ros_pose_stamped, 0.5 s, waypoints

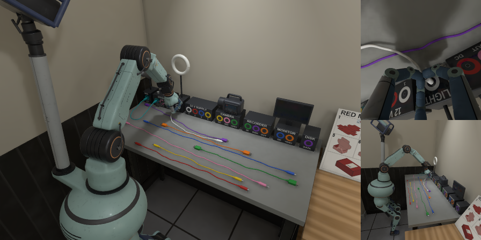R 618 115 34, 34 -1 -94, 84 45 30, 0, tips 0 -3 131, 10 6 131, -7 4 131. Base. Camera -436 -607 786, 70 46 -54, 52 -85 -4
pose: {position: {x: 0.6184, y: 0.1148, z: 0.0342}, orientation: {x: 0.517, y: 0.838, z: 0.087, w: 0.152}}
gripper: {position: 0.0000}
thumb: {thumb_x: 0.0000, thumb_y: -0.0025, thumb_z: 0.1308}
index: {index_x: 0.0098, index_y: 0.0061, index_z: 0.1313}
middle: {middle_x: -0.0072, middle_y: 0.0035, middle_z: 0.1306}
base: {forward: 0.0000, left: 0.0000, turn_left: 0.000}

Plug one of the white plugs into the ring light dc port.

pose: {position: {x: 0.6282, y: 0.1148, z: 0.0358}, orientation: {x: 0.515, y: 0.835, z: 0.095, w: 0.166}}
gripper: {position: 0.0265}
thumb: {thumb_x: 0.0000, thumb_y: 0.0207, thumb_z: 0.1080}
index: {index_x: -0.0190, index_y: -0.0104, index_z: 0.0975}
middle: {middle_x: 0.0197, middle_y: -0.0111, middle_z: 0.0977}
